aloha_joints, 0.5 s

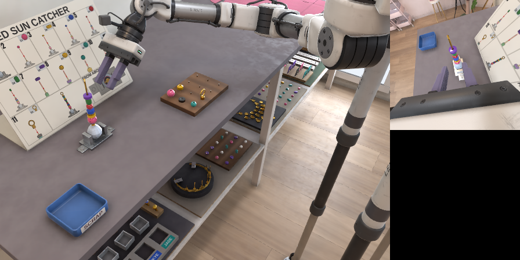R joints 72 72 -82 98 -75 64 -45, 795 -58 161, 33 67 -67, 89 -45 -1, 33. Torso joints 663. Camera 448 711 696, 10 -75 -65, -99 -16 3
[1.252, 1.254, -1.426, 1.706, -1.302, 1.120, -0.783, 0.30, 0.663]

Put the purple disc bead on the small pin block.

[1.132, 1.273, -1.432, 1.678, -1.345, 1.053, -0.697, 0.30, 0.663]
